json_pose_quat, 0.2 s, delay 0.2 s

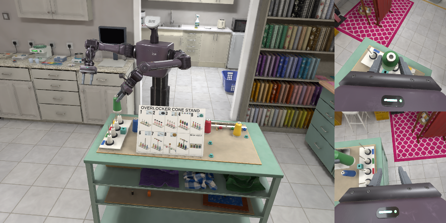R 605 -292 1159, 55 15 -82, 26 -97 0, 46. L 635 -35 1095, 42 -52 -74, -78 -63 1, 46. Base. Camera 1969 773 1808, -84 -28 -46, -33 94 4
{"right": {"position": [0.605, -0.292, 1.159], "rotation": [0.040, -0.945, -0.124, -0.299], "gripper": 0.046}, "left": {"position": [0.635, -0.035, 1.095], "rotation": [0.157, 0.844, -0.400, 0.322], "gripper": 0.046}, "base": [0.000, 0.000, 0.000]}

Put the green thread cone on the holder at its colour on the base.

{"right": {"position": [0.605, -0.293, 1.159]}, "left": {"position": [0.686, -0.048, 1.075], "rotation": [0.136, 0.863, -0.356, 0.331], "gripper": 0.041}}
